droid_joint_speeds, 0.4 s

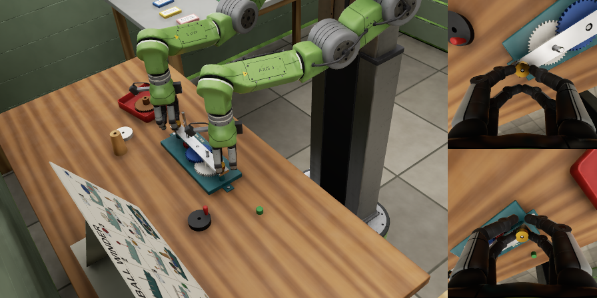R joints -11 -10 55 59 133 131 -93, 496 -119 920, 0 1 -100, -56 -83 -1, 9, tips 18 -13 145, 18 11 144, -18 17 146, -18 -19 146. L joints -10 -27 81 42 41 -119 107, 465 130 920, 0 -1 -100, -56 -83 1, 18, tips 19 17 146, 18 -18 146, -18 -6 142, -18 6 142. Torso joints 805. Base. Camera 903 921 1780, -36 -65 -67, -83 56 -10

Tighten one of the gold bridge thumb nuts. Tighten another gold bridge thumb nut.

[0.02, 0.00, -0.26, 0.38, -0.16, 0.22, 2.04, 1.00, 0.000, 0.011, -0.004, 0.000, -0.016, -0.007, 0.000, -0.015, -0.008, 0.000, 0.016, -0.008, 0.04, 0.24, -0.31, 0.16, 0.07, -0.14, -2.18, 0.97, 0.000, 0.000, 0.000, 0.000, 0.000, 0.000, 0.000, 0.000, 0.000, 0.000, 0.000, 0.000, 0.000, 0.000, 0.000, 0.000]
